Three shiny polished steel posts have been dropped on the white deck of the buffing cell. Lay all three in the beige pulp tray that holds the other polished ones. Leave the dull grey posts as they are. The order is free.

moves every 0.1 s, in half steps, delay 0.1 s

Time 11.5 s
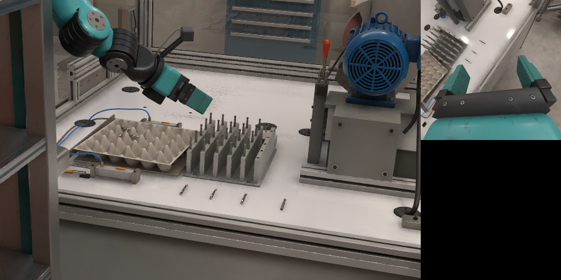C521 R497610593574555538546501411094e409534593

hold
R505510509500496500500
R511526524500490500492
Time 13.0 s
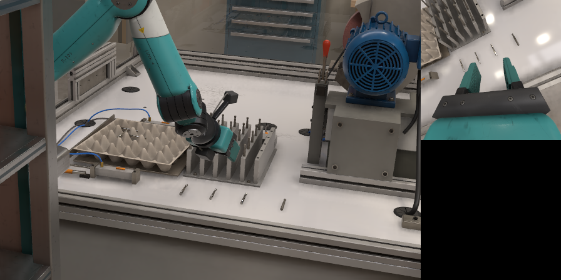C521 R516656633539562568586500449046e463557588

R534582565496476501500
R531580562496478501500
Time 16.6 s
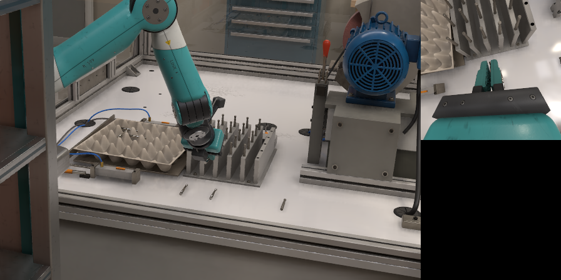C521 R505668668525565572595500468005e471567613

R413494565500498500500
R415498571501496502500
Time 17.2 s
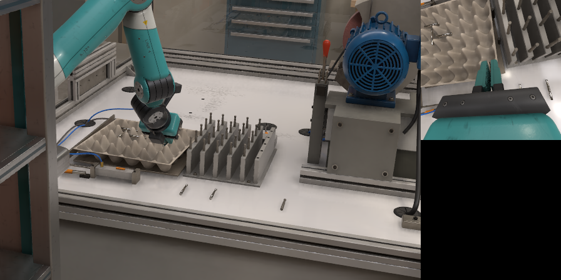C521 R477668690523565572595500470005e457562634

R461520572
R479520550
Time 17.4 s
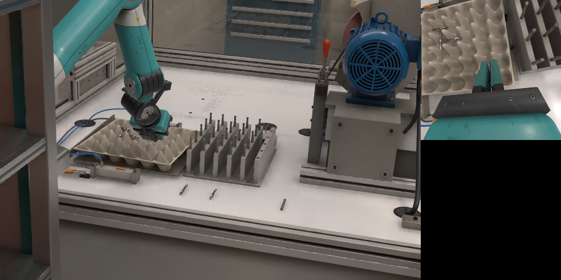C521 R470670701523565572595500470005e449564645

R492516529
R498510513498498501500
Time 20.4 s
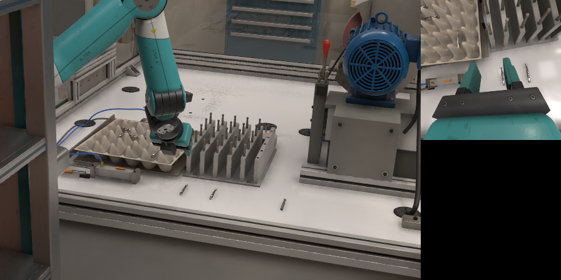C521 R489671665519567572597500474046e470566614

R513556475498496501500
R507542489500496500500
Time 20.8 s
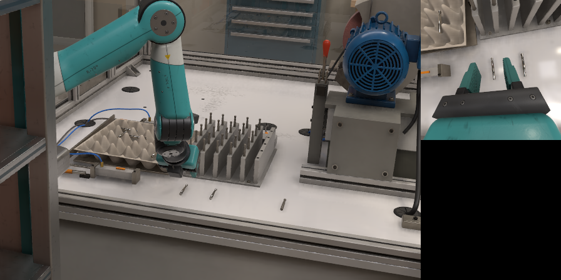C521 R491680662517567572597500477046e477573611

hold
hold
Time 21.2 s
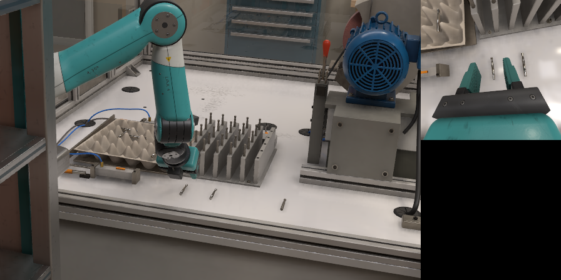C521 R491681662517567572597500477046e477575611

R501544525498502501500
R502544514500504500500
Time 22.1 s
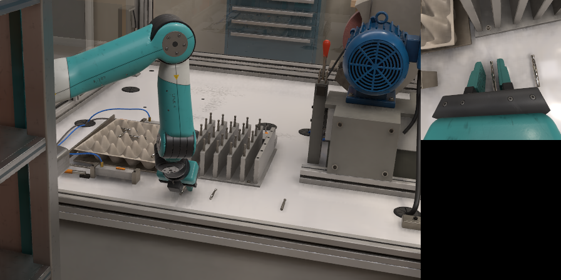C521 R492692667518567572597500475025e482585617

hold
hold
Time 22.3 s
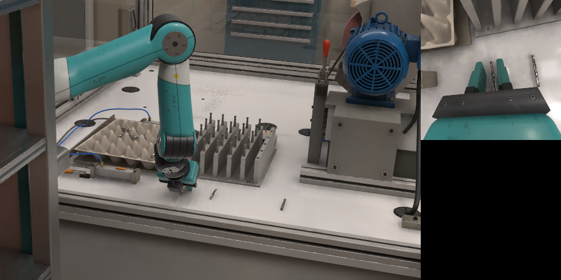C521 R492692667518567572597500475013e482585617

hold
R500498500
R500480500
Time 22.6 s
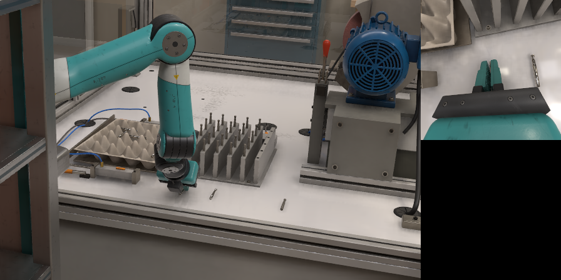C521 R491692667518567572597500475005e482585617

R499458502
R489436512500502500500
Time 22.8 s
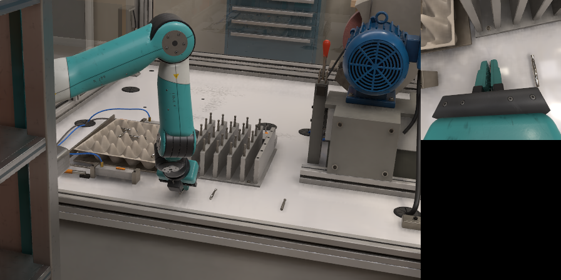C521 R492690667518567572597500475005e481584617

R478426525500506500500
R461430545500506500500
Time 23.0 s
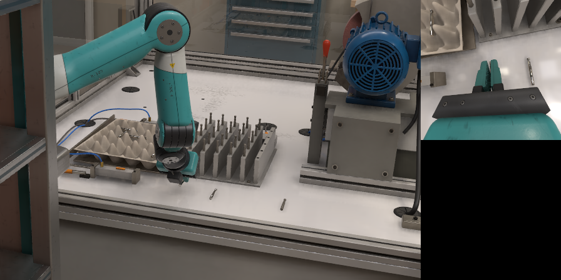C521 R491684668519567572597500475005e478577617

R447444560500504500500
R439460568
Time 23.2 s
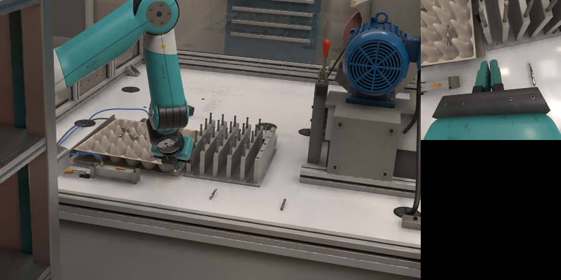C521 R487676672520567571596500472005e471569621

R436470573
R435482578
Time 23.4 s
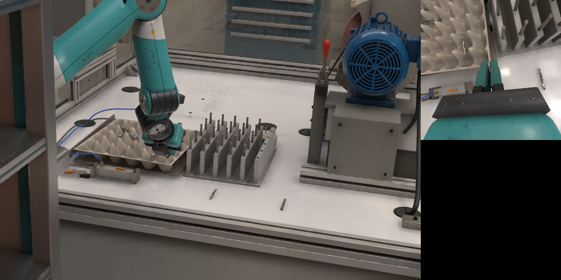C521 R478670682521567571596500471005e459562631

R434490580500502500500
R438500581
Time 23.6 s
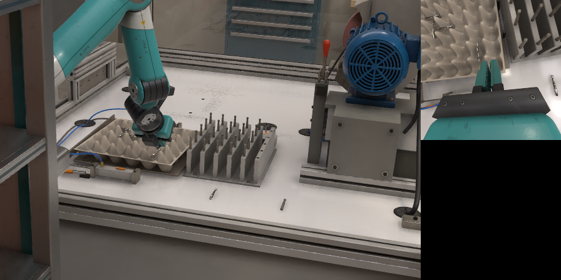C521 R471669690521567571596500471005e452561639

R442506580500502500500
R455514567500502500500
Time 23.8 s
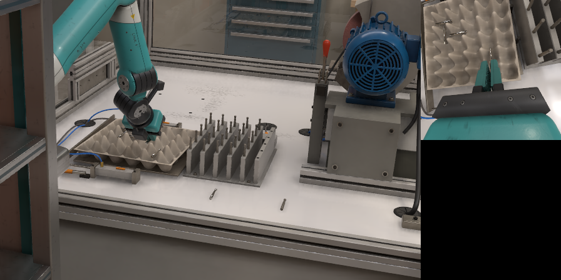C521 R466669697522567571596500471005e448561642

R470518553
R485516534500502500500
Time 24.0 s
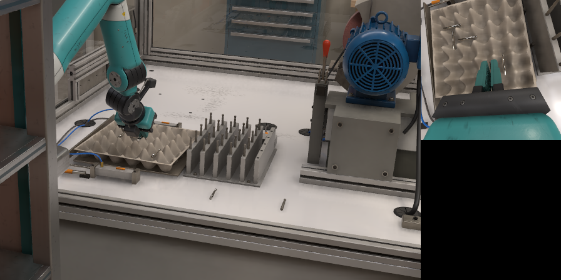C521 R460671706522567571595500470005e441563651

R495512518
R500506506
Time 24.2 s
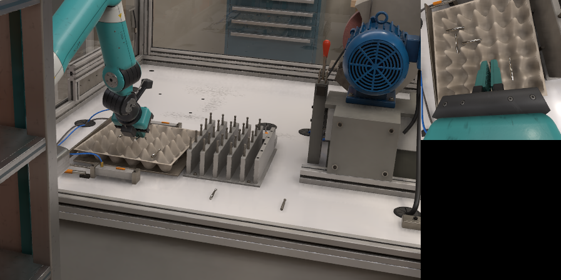C521 R459672708523567570595500469005e440564652

R501502502
hold
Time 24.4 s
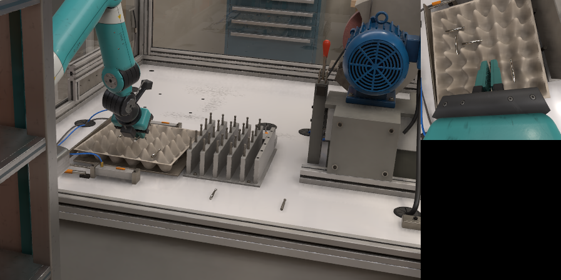C521 R459673709523567570595500469005e440565653

hold
R499524504
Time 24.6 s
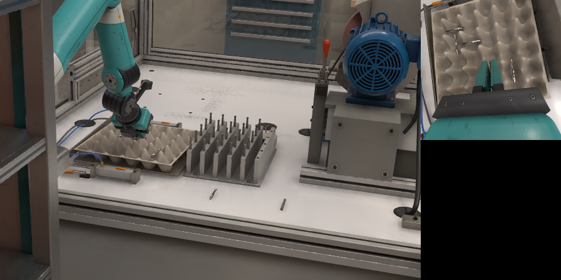C521 R459673709523567570595500469005e440565653

R498546509
R500546506
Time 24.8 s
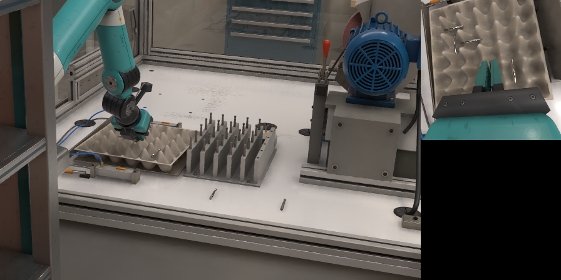C521 R459678710523567570595500469005e441569656

R501532502
R500520500
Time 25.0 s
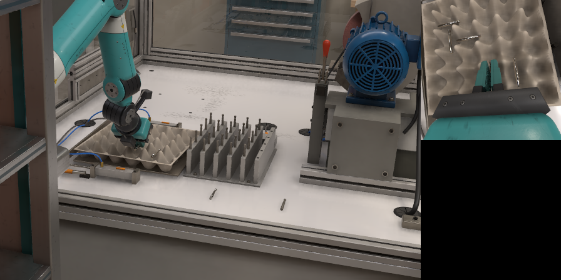C521 R459681711523567570595500469005e442571657

R500510500500500500510
R500502500502500499507
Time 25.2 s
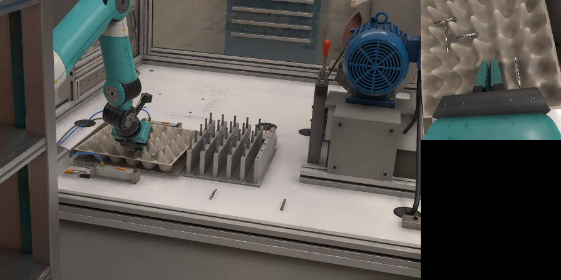C521 R459683711523567570595500469015e443573659

hold
hold
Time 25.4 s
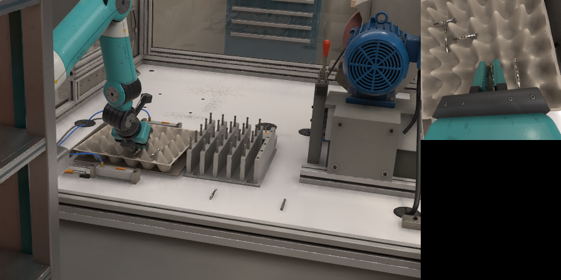C521 R459683711523567571595500469012e443573659

hold
hold
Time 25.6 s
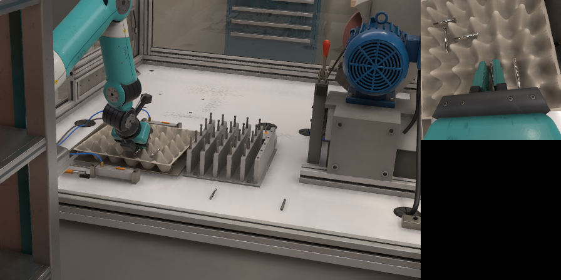C521 R459683711523567571595500469012e443573659

hold
R500476500
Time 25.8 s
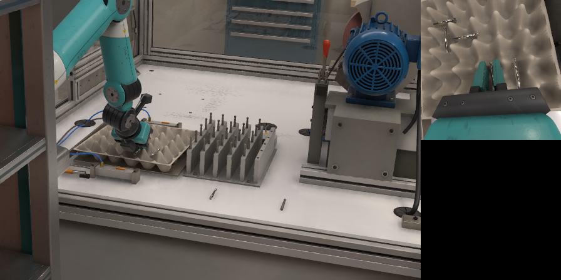C521 R459683711523567571595500469012e443573659

R502456493500500500511
R516454462500498500500
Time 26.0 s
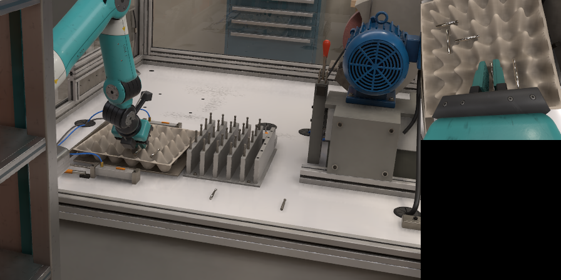C521 R459679711523567571595500469013e442572658

R531464430498496501523
R545474414500496500500
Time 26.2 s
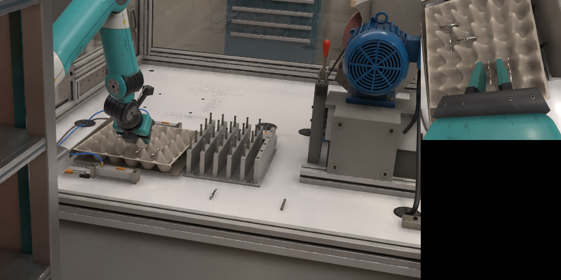C521 R463674703522567571595500470044e446565650

R550486410500496500500
R560494407500496500500
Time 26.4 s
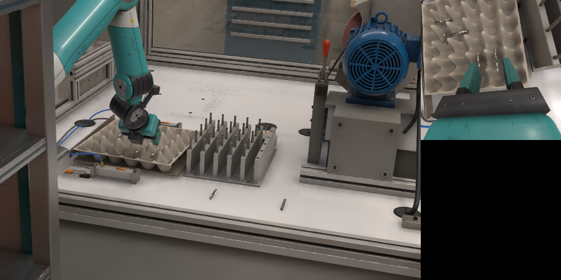C521 R467673695521567571596500471045e449564646

R564496412
R571502414
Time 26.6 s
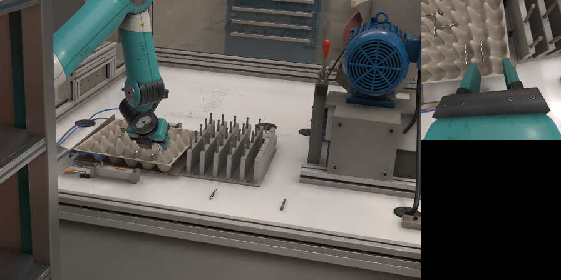C521 R473672686521567571596500473045e457564637

R574504420
R578506425
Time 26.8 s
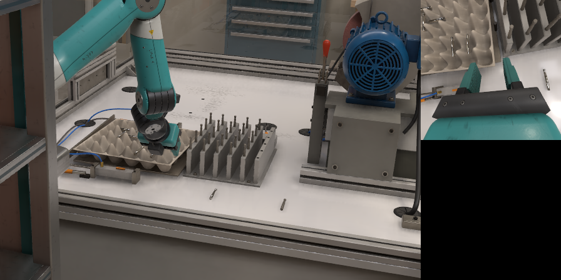C521 R483672675520567571596500473045e467566623

R581508428502498499500
R585514435
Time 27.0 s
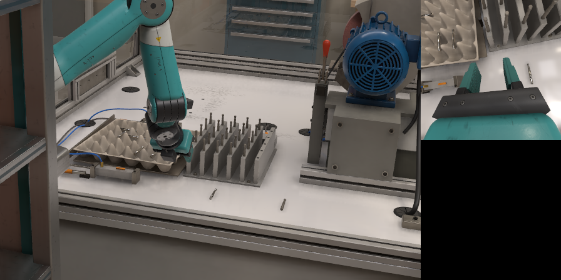C521 R492673667520567572596500473045e472568615

R585518443500496500500
R575524459
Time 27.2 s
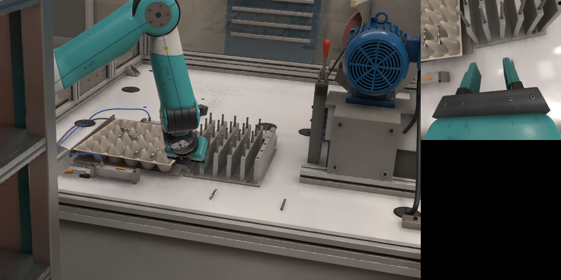C521 R501675660519566572597500475045e476571608

R559528474500496500500
R536524489
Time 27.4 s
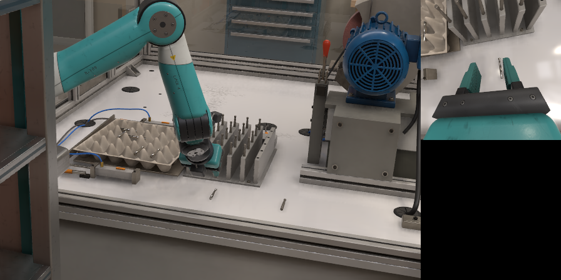C521 R507677658518566572597500476045e477573606

R516518499
hold
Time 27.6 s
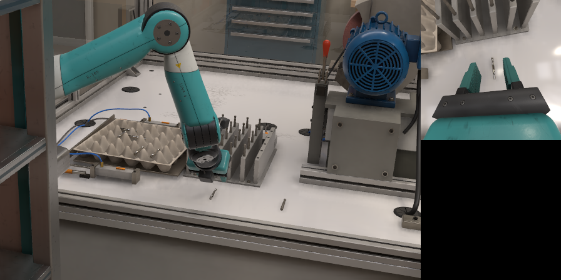C521 R510680657517566573597500477045e480577605

R502502501
hold
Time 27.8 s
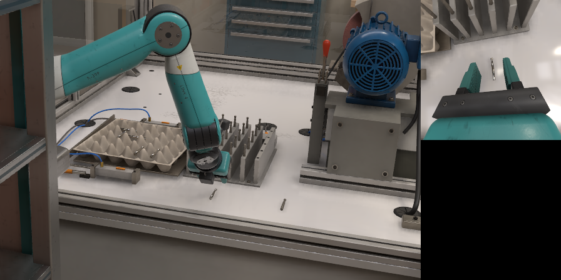C521 R510680657518566573597500476045e481578605

R500500500
R499502502500500500490
R501516512
